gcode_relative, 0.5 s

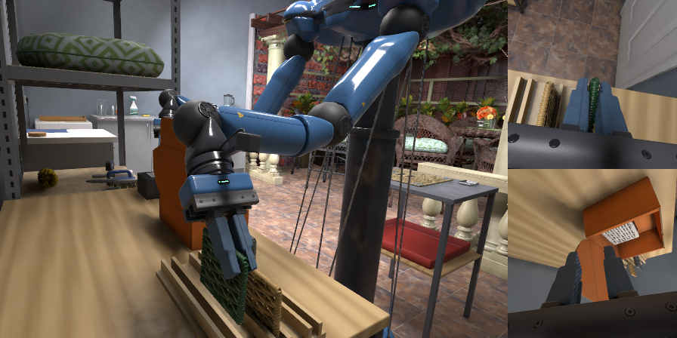R 567 -227 180, 20 62 -75, -95 31 1, 30. L 661 449 145, -1 66 -75, 100 6 4, 14. Base. Camera 837 770 346, -50 -84 -20, -86 50 5

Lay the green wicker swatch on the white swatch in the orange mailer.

T2 G91 G1 X-60.9 Y-63.2 Z44.8 A0.9 B-10.5 C0.0 S7.0
